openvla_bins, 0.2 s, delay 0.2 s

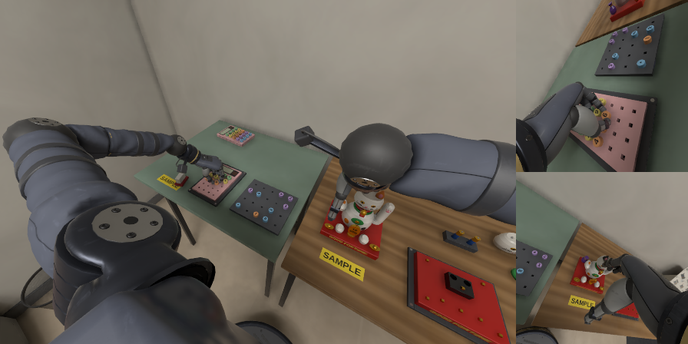R 195 61 415, 0 72 69, 67 -51 53, 96, tips 15 -12 123, 21 106 124, 4 106 125, -13 107 122, -28 104 102. L -175 38 775, 2 72 70, -97 18 -15, 6, tips 15 -31 124, 16 -59 125, 7 -46 62, -10 -43 55, -22 -42 51. Base. Camera 601, 0 -72 -69

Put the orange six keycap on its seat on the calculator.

128 128 128 128 128 128 255 128 128 128 128 128 128 128 128 128 128 128 128 128 128 128 128 128 128 128 128 128 22 127 133 129 127 124 129 128 128 128 128 128 128 128 128 128 128 128 128
